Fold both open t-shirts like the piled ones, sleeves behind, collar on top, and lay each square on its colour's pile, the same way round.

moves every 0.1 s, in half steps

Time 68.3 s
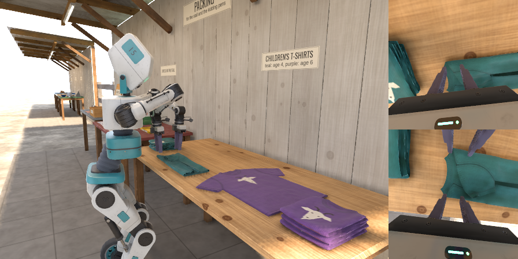C510 R440615681506600503548500412042e471514621 L470615697494600497548500412042e424524750

R499538504503500499500e512544507 L500536496
R499526502e510530502 L499526497
R500512500e504514501 L500512500
hold
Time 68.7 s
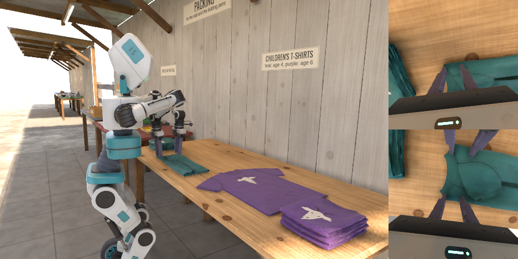C510 R440621681506600504548500412042e473522622 L470621697494600497548500412042e426526750

R500500500
hold
L501500498
R503504499 L503506497
R506510496 L504512495
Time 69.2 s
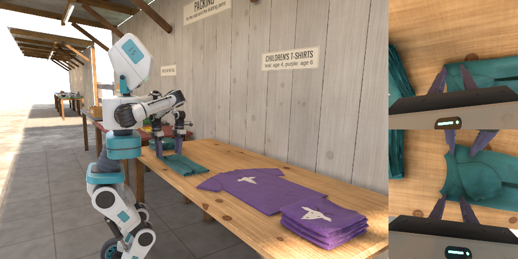C510 R440622681506600504548500412042e473522622 L470622696494600496548500412042e426527749

R506512496 L505514493
R504510495 L507514494
R503508497 L503512497
L501508498
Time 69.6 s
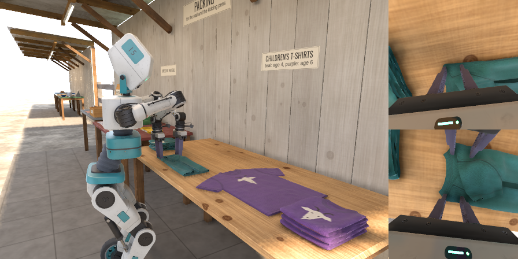C510 R441624680506600504548501412042e474523622 L471624695494600497548500412042e428528748

hold
hold
R502504501
hold
R500504500
hold
R500506500
L498508499
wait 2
L500506500
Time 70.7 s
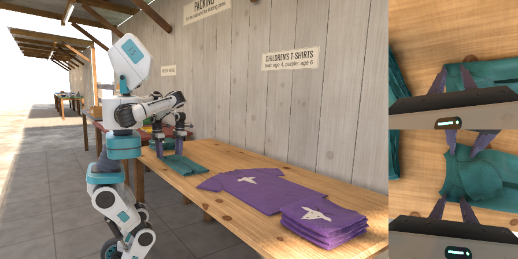C510 R441624680506600504548500412042e474523622 L471624695494600496548500412042e428528748

hold
hold
R500504500500500500492 L498506499500500500492
hold
L500508500
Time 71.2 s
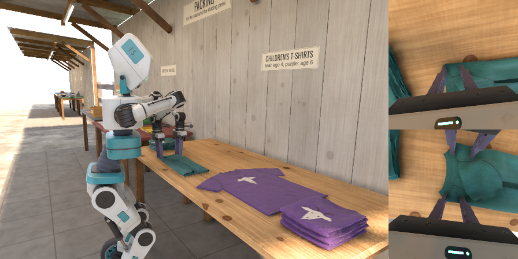C510 R441624680506600504548500412038e474523622 L471624695495600496548499412042e427528748

R502506501
R502506501500500500492
L497508501501500503492
R501506498498500499492
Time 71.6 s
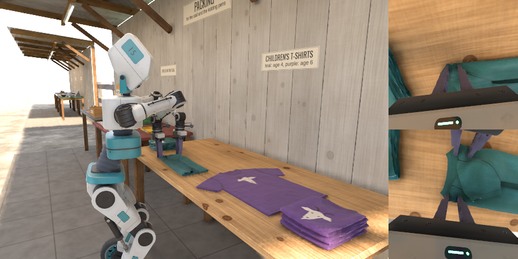C510 R441624680506600504548500412020e474523622 L471624695495600496548499412027e428528748

L497508503501502503492
R500506500499500502492
L497508501499500502492
R500506500500500500494
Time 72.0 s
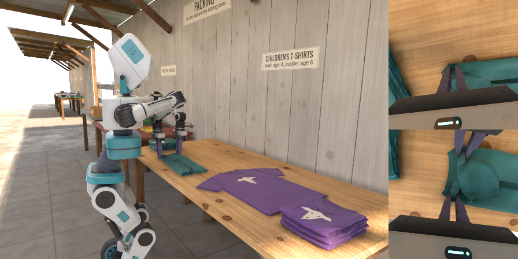C510 R441624680506600504547500412007e474523622 L471624695494600496547499412013e428528748

L497508503502500501495
R498506499500500500497
L497510501499500502497
L497508501499500502500
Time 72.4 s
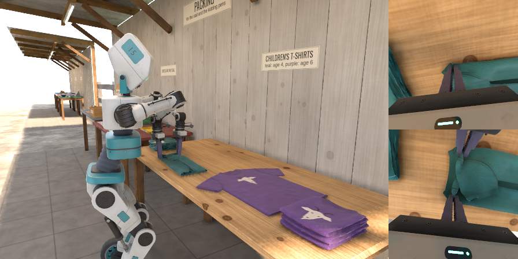C510 R441624680506600504547500412005e474523622 L471624695495600496547499412006e428528748

hold
R500506500500500500497 L497510501
L497510501499500502497
hold
L497508501
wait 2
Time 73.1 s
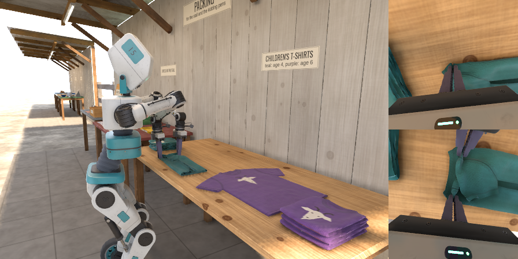C510 R441624680507600504547500412005e474523622 L471624695494600496547499412006e428528748

hold
L497510501
hold
hold
L497508501
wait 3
R498496499499500502500 L498498499502500501500
R499486497501500503500 L499488497504500501500
R502478494503500503500 L500480494503500503500
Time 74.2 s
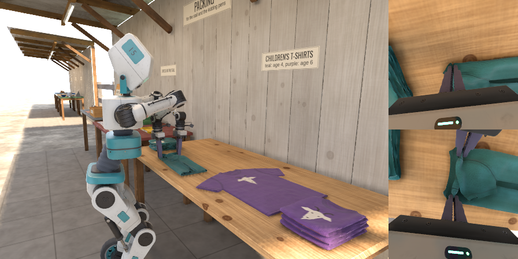C510 R441622680506600504547501412005e474522621 L471622695493600498547501412005e428527748

R503474493503500503500 L503474493503500503500
R504470489503500503500 L506470489506502502500
R508466486505500504500 L508466486506502502500
R510464480505500504500 L510462480507500503500
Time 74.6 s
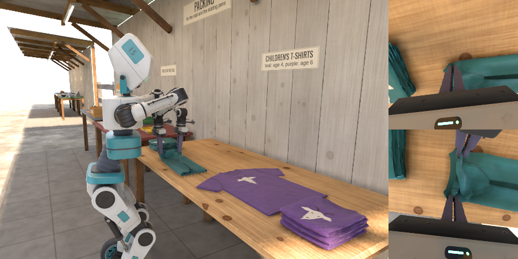C510 R443615677503600508547506412005e478518615 L472615692491600501547505412005e430524745

R511462476505500504500 L511460476507500505500
R513460473507500505500 L514460475507502505500
R514460469507500505500 L518460470507502505500
R518458464507500505500 L518460464507500503500
